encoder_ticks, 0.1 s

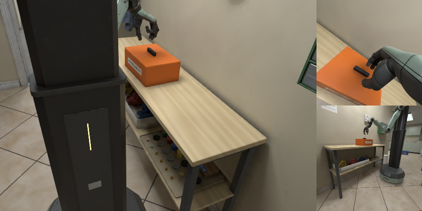R joints 43 20 104 -26 -94 37, 459 -452 1032, 1 -3 -100, 3 -100 3, 48, tips 19 23 149, 30 90 150, 8 90 150, -13 49 79. Torso joints 755. Base. Camera -793 79 1471, 74 -38 -55, -42 -91 6
2533,2274,3231,1752,981,2468,48,19,23,149,30,90,150,8,90,150,-13,49,79,755,0,0,2048

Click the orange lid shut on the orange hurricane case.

2510,2271,3281,1740,925,2461,67,19,11,149,30,101,150,8,101,150,-13,48,79,755,0,0,2048
